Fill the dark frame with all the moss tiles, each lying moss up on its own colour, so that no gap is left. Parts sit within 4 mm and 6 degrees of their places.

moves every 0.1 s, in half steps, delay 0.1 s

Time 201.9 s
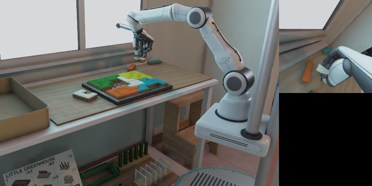C522 R505616693501600500545500589028t521542676i534592678m509592678r485560580l469559573e576537600

R471498415498466501500
R469496415498466501500
R468498414498464501500
R471498415498464501500
R471498415498464501500
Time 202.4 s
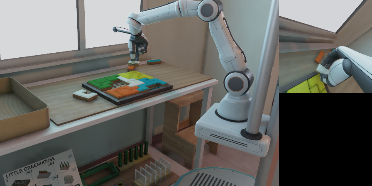C522 R496616670501600500513500599028t521542676i534592678m509592678r485560580l469559573e584528587

R469496415499464503500
R470498417499466503500
R471498415498466501500
R470498413498464501500
R470496417498464501500
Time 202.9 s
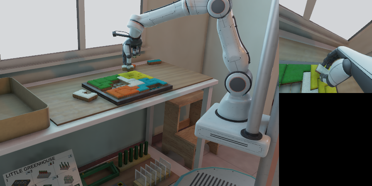C522 R488616646501600501479500598028t521542676i534592678m509592678r485560580l469559573e591523577

R469498415498464501500
R469498415498464501500
R472498417498466501500
R471502421498468501500
R476510432498472501500
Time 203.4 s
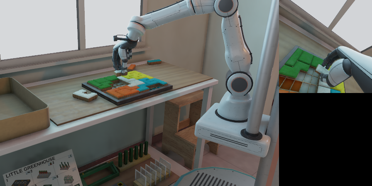C522 R479616622501600501448500585028t521542676i534592678m509592678r485560580l469559573e596521572

R483514451496478501500
R489516468496486501500
R494516485496494501500
R499514496499498503500
R503510501
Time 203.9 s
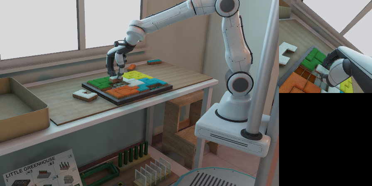C522 R474620610501600500433501575028t521542676i534592678m509592678r485560580l469559573e595521570

R503506501
hold
hold
hold
R503498503500498500500
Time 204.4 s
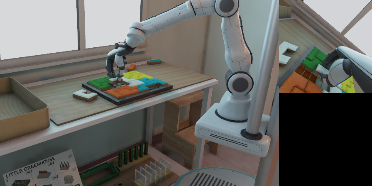C522 R474622610500600500433500575028t521542676i534592678m509592678r485560580l469559573e595521570

R504502505
R503506503
R503510501
R502510499
R502510499
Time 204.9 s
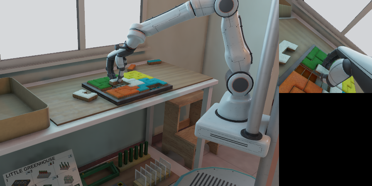C522 R475624610501600500433500574028t521542676i534592678m509592678r485560580l469559573e595521571

R498508501
R496506500t500515496i499492498m499492497r500501499
Rt500505499i500497499m500497499r500500499
Rt500499500i500501500m500501500r500499500
R502498499i500502500r500499500
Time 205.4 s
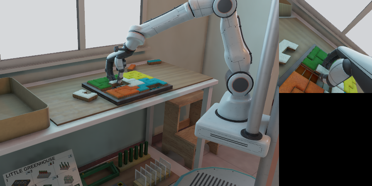C522 R474626610500600500433500574029t521541677i534591678m509592678r486560580l469559572e593521571

Rt500499500i500503500m500502500
Rt500499500i500503500m500503500r500501500
Rt501496500i500505500m500505500r500500502l500499502
Ri500505500r500499506
Rt500497500m500502500r500499504l501497507
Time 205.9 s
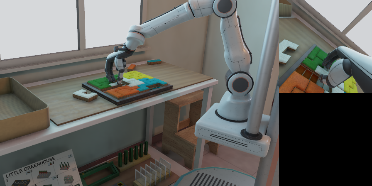C522 R474626610500600500433500574038t521538677i534596678m509597678r486560581l469559573e593521571

R503498503i500501500r500498509l501499504
Rl501498507
Ri500499500r500499507l501499506
Rr500500503l501498504
Rr500500502l500500502
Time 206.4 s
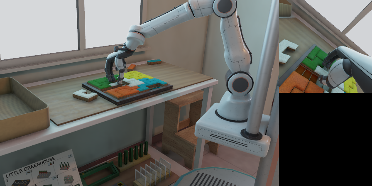C522 R474626610500600500433500574041t521536677i534598678m509598678r486557592l470556583e593521571

Rr500500501l500500501
R503492501
R503480501
R504466505
R507458512
R515460526500502500500t500497500i500502500m500502500
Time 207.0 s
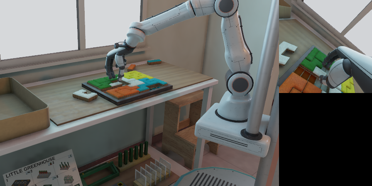C522 R474621611500600500433500574041t521536677i534598678m509598678r486557594l469555584e595521571

R524470544
R531484563500502500500
R538494580500504500500
R541498589500506500500
R543498593
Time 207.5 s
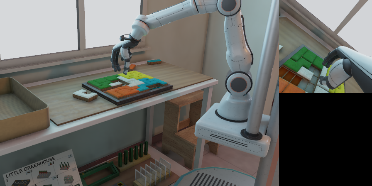C522 R481616627500600500435500576046t521533677i534600678m509600678r486557594l469555584e599520573

R546498596500504500500
R546498596500506500500
R545498594502506499500
R545498594502504499500
R545498594503506501500
